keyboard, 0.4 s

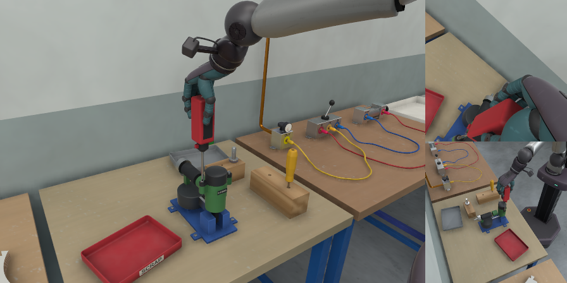R -26 257 688, -2 100 0, -62 -1 79, 36, tips 15 21 124, 22 72 126, 4 72 125, -12 72 122, -27 68 109. Camera 1455, 1 42 91, 100 -2 0

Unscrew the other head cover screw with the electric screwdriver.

> a1 x15
